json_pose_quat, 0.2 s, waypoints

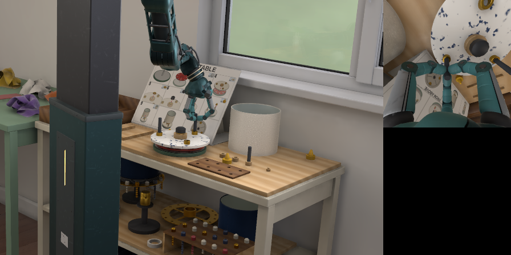R 451 269 890, -3 2 -100, -70 71 3, 7, tips 0 -11 135, 10 6 136, -11 6 136. Base. Camera -869 -1530 1449, 57 78 -25, 82 -57 6
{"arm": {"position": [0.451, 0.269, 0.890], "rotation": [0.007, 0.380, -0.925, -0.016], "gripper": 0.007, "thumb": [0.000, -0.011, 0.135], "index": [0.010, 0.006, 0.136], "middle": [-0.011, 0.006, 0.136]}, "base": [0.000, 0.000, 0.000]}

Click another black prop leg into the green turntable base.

{"arm": {"position": [0.451, 0.270, 0.883], "gripper": 0.000, "thumb": [0.000, 0.003, 0.125], "index": [-0.009, -0.005, 0.118], "middle": [0.008, -0.005, 0.118]}}
